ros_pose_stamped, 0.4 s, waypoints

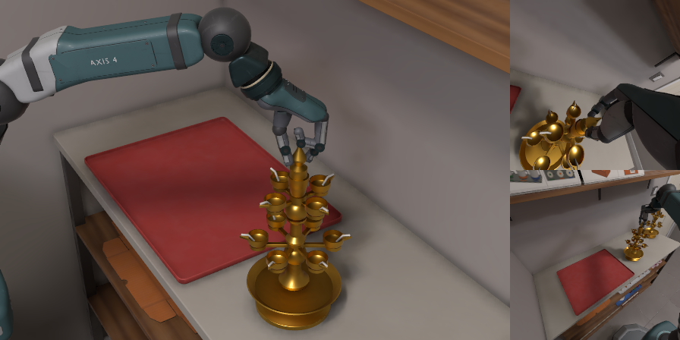R 570 -355 313, 0 0 -100, 81 -59 0, 7, tips 9 30 125, 21 60 125, 7 44 70. Base. Camera -29 -1129 930, 46 70 -55, 83 -55 0
pose: {position: {x: 0.5698, y: -0.3547, z: 0.3134}, orientation: {x: -0.891, y: -0.453, z: 0.001, w: 0.000}}
gripper: {position: 0.0067}
thumb: {thumb_x: 0.0089, thumb_y: 0.0305, thumb_z: 0.1248}
index: {index_x: 0.0205, index_y: 0.0604, index_z: 0.1255}
middle: {middle_x: 0.0069, middle_y: 0.0440, middle_z: 0.0704}
base: {forward: 0.0000, left: 0.0000, turn_left: 0.000}

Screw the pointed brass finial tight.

pose: {position: {x: 0.5695, y: -0.3546, z: 0.3149}, orientation: {x: -0.891, y: -0.453, z: 0.000, w: 0.001}}
gripper: {position: 0.0070}
thumb: {thumb_x: 0.0170, thumb_y: 0.0283, thumb_z: 0.1246}
index: {index_x: 0.0151, index_y: 0.0640, index_z: 0.1257}
middle: {middle_x: 0.0069, middle_y: 0.0439, middle_z: 0.0700}
base: {forward: 0.0001, left: 0.0000, turn_left: 0.000}
